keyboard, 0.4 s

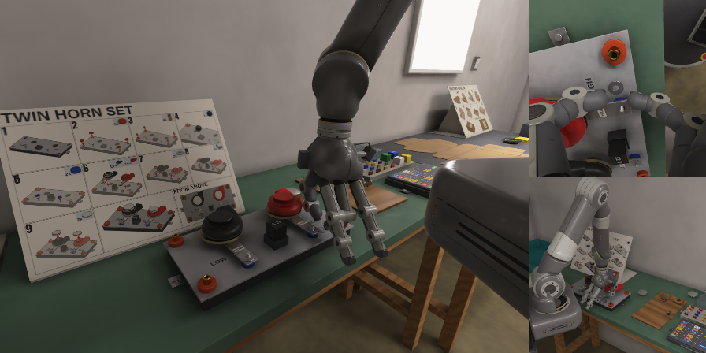R 117 280 477, -3 100 -1, 35 0 -93, 23, tips 0 -24 158, 30 125 157, 0 22 160, -30 122 160. Camera 327, 0 36 93, 100 0 0

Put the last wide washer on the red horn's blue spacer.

> f16
